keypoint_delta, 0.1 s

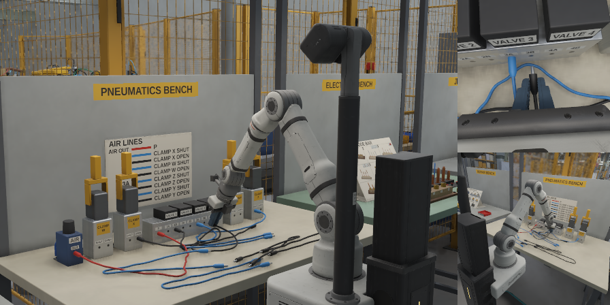R -55 579 2130, -33 87 37, 74 -1 68, 12. Base. Camera 633, 0 15 99, 100 0 0

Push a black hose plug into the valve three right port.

R496503504508499509490499493 B500500500
